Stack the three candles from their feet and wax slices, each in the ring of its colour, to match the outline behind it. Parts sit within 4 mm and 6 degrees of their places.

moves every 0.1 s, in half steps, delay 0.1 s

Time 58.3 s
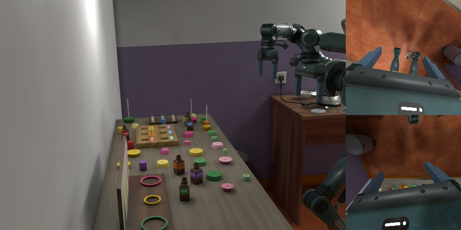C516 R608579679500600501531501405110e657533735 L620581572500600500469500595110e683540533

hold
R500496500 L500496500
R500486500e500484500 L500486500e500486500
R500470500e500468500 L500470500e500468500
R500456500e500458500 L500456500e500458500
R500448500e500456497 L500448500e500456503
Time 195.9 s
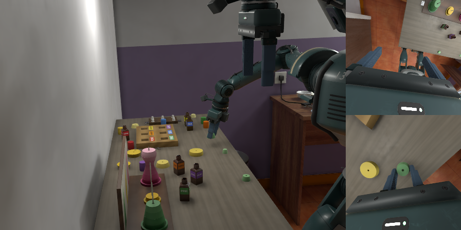C516 R533628608475596513547500588034e614550621 L541534423500600500490500600110e594506378

R465480396499484498500
R466480397499484498500
R466480394500484500500
R466480394500484500500e420524481
R466480397500484500500e419522474
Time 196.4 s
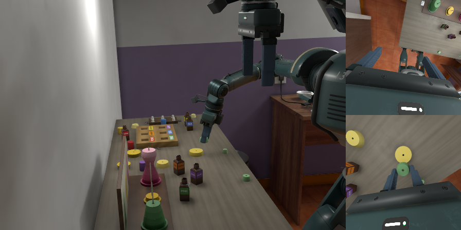C516 R523623580474596509534500594034e598558619 L541534423500600500490500600110e594506378

R463478397500482500500
R466482397499484498500
R465478396498484501500
R466478394498484501500
R466478394500484500500
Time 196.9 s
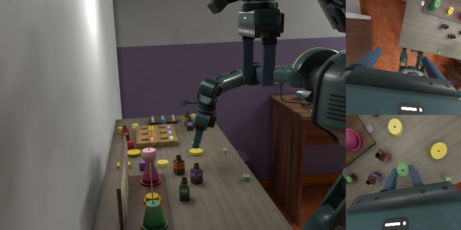C516 R514617553473596505519500598034e575564610 L541534423500600500490500600110e594506378

R466478397500484500500
R465478396500484500500e425500426
R466480394500484500500e431492424
R468480396498482501500e439492421
R466480397498482501500
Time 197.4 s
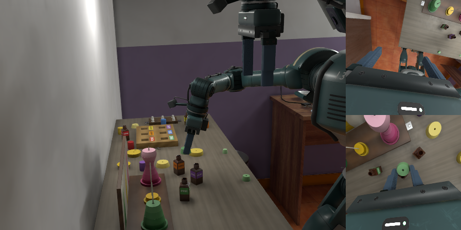C516 R505611525473596502505500600034e554565591 L541534423500600500490500600110e594506378

R466478397498484501500
R466478397500484500500
R466478394500484500500
R468478396498484501500
R466478397498484501500
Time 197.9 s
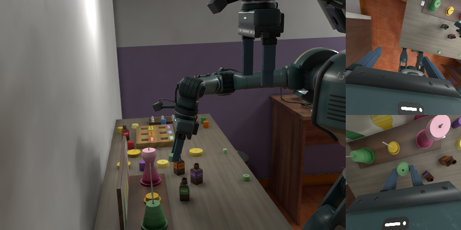C516 R496605497473596497489500599034e541563567 L541534423500600500490500600110e594506378

R466480397498484501500
R466480394498484501500
R467486399498486501500
R469492405498490501500
R475498428498494501500
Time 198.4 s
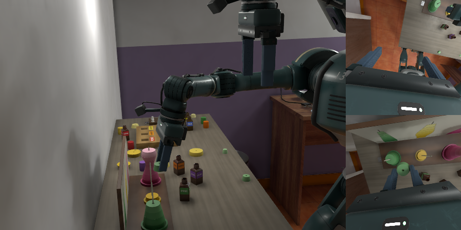C516 R487600469474596493475500597034e537559538 L541534423500600500490500600110e594506378

R483500452498496501500
R490500477
hold
hold
hold
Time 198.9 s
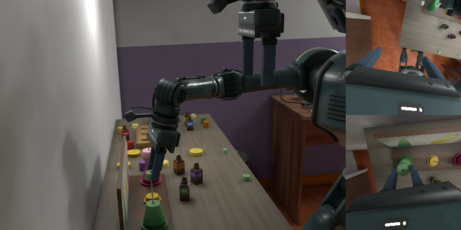C516 R483600457474596492472500596034e540557524 L541534423500600500490500600110e594506378

R498514501
R498526501
R498536501
R498544501
R498554501
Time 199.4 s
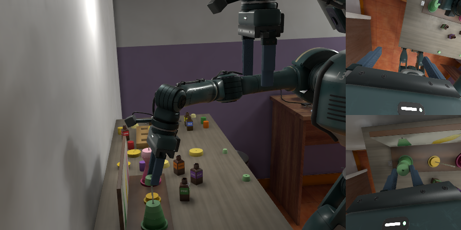C516 R483604458474596492472500596034e540559524 L541534423500600500490500600110e594506378

R500562500e502522499
R500550500e502518499
R500534500
R500516500500500500500
R500506500501500502511
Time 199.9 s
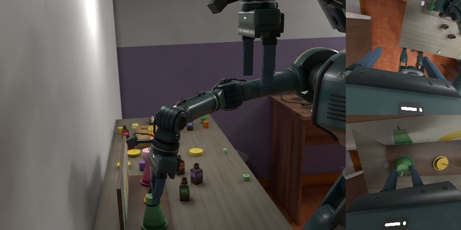C516 R483617458474596492472500596034e540565524 L541534423500600500490500600110e594506378

hold
R500502500500500500500
hold
hold
hold
